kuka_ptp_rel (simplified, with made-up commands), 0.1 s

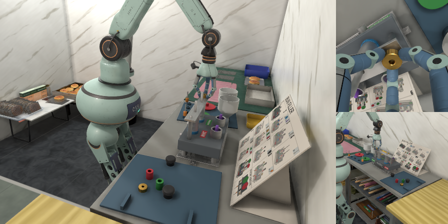R joints -2 21 113 0 41 -28, 443 17 191, 0 0 -100, 87 50 0, 23, tips 0 -20 146, 17 9 146, -16 10 147. Torso joints 313. Base. Camera 604 -993 543, -29 87 -41, 94 34 5

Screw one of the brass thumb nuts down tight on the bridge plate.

PTP_REL {A1 0.08, A2 0.05, A3 -0.08, A4 0.21, A5 0.07, A6 11.40}
GRIP(7.8)
